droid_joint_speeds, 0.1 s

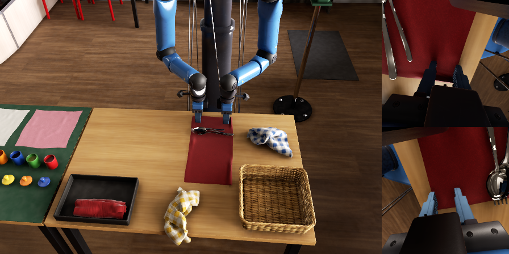R joints -36 -16 117 0 -102 -55, 287 -68 14, 0 -1 -100, 100 0 0, 34. L joints -35 -16 117 0 -102 -55, 289 67 14, 0 0 -100, -100 0 0, 34. Torso joints 685. Base. Camera 1458 51 1156, -69 -9 -72, -10 99 -3

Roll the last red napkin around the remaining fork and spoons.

[0.03, 0.03, -0.03, 0.00, 0.00, -0.03, 0.74, 0.05, 0.03, -0.01, 0.01, -0.02, -0.05, 0.75, -0.001, 0.000, 0.000, 0.00]
